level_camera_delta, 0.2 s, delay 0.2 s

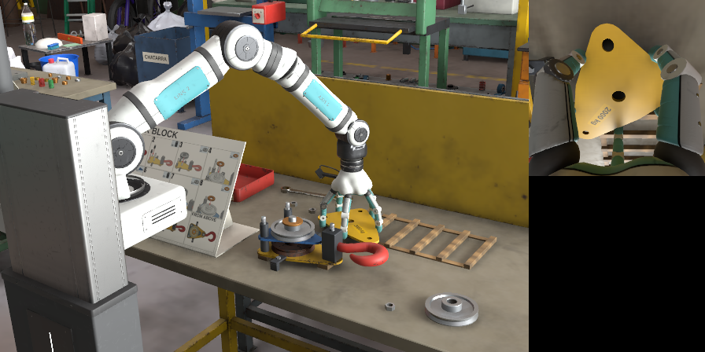R 200 803 1758, 0 100 0, 100 0 0, 136, tips 0 -76 149, 76 -26 148, 44 60 149, -42 65 149, -73 -28 148. Base. Camera 833, -1 35 94, 100 4 0

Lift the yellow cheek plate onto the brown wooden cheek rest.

R500507500500500499485t502524501i455516499m494458497r502453497l532537497 B500500500
